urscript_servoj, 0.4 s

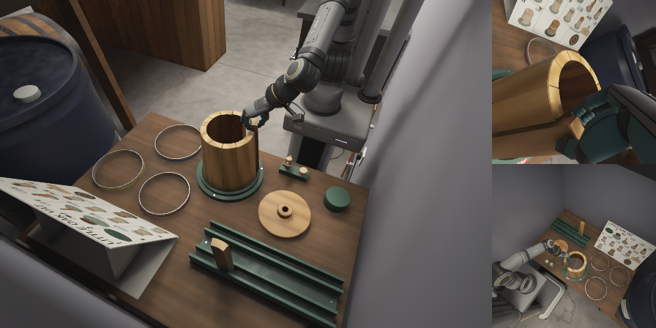R joints -13 -6 -19 133 -51 54 80, 353 -142 1015, -24 -12 -96, 50 -87 -2, 12, tips 13 26 104, 20 51 105, 7 51 105. Torso joints 575. Base. Camera 895 71 1557, -57 -25 -78, -42 91 2
servoj([-0.2253, -0.1087, -0.3374, 2.3137, -0.8952, 0.9352, 1.3995])
rq_move(216)
set_thumb([0.013, 0.026, 0.104])
set_index([0.020, 0.051, 0.105])
set_middle([0.007, 0.051, 0.105])
set_torso([0.575])
set_base([0.000, 0.000, 0.0000])

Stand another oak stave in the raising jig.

servoj([-0.2162, -0.0496, -0.3412, 2.3210, -0.9332, 0.8796, 1.4557])
rq_move(254)
set_thumb([0.015, 0.051, 0.093])
set_index([0.018, 0.039, 0.101])
set_middle([0.004, 0.039, 0.099])
set_base([0.000, 0.000, -0.0001])
